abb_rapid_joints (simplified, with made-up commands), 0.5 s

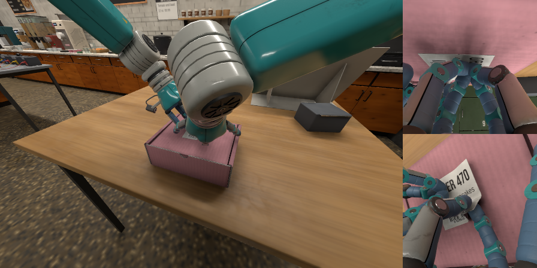R joints 83 15 -95 102 37 -82 -67, 444 22 957, 65 4 -76, -76 -2 -65, 0, tips 0 -7 123, 81 0 120, 0 6 124, -75 0 122. L joints 99 31 -130 79 3 33 32, 487 55 950, -9 -59 -80, 80 43 -41, 0, tips 0 4 123, 7 0 123, 0 -5 124, -7 0 124. Torso joints 541. Base. Head 5 36. Camera 163 8 1152, 81 7 -58, 9 -100 0
T_ROB_R: MoveAbsJ [82.9,15.5,-95.1,102.0,37.5,-82.5,-66.7], v10, fine, tool0;
T_ROB_R: g_MoveTo 0.0;
T_ROB_R: Set_thumb [0.0,-6.7,123.3];
T_ROB_R: Set_index [81.0,0.0,120.0];
T_ROB_R: Set_middle [0.0,6.2,123.8];
T_ROB_R: Set_ring [-75.5,0.0,121.9];
T_ROB_L: MoveAbsJ [99.2,30.6,-129.6,78.7,3.0,32.8,32.3], v10, fine, tool0;
T_ROB_L: g_MoveTo 0.0;
T_ROB_L: Set_thumb [0.0,4.1,123.1];
T_ROB_L: Set_index [7.0,0.0,122.8];
T_ROB_L: Set_middle [0.0,-5.2,123.5];
T_ROB_L: Set_ring [-7.4,0.0,123.6];
Set_torso [541.1];
Set_base [0.0,0.0,0.0];
Set_head [5.1,35.5];

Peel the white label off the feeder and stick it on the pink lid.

T_ROB_R: MoveAbsJ [83.3,16.3,-94.8,104.5,37.7,-84.0,-65.9], v20, fine, tool0;
T_ROB_R: g_MoveTo 31.8;
T_ROB_R: Set_thumb [0.0,-19.9,123.0];
T_ROB_R: Set_index [93.7,0.0,110.4];
T_ROB_R: Set_middle [0.0,24.9,121.7];
T_ROB_R: Set_ring [-93.8,0.0,110.4];
T_ROB_L: MoveAbsJ [98.7,30.3,-129.6,78.4,3.0,32.7,32.2], v10, fine, tool0;
T_ROB_L: Set_thumb [0.0,-8.0,115.5];
T_ROB_L: Set_index [-10.3,0.0,112.3];
T_ROB_L: Set_middle [0.0,13.2,111.4];
T_ROB_L: Set_ring [11.6,0.0,112.0];
